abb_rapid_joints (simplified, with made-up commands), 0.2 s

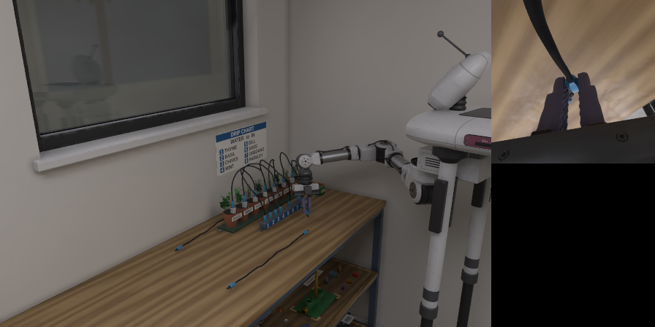R joints 38 98 -95 95 112 -85 86, 722 115 928, -21 13 -97, -51 -86 0, 13. Torso joints 647. Base. Camera -434 1386 1660, 75 -60 -28, -63 -77 -3
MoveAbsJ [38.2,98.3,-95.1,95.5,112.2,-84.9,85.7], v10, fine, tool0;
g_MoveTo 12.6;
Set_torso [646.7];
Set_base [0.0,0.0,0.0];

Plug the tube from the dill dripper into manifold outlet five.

MoveAbsJ [37.9,102.5,-94.9,100.8,104.1,-83.1,83.8], v150, fine, tool0;
g_MoveTo 0.0;
Set_base [0.1,0.1,0.0];
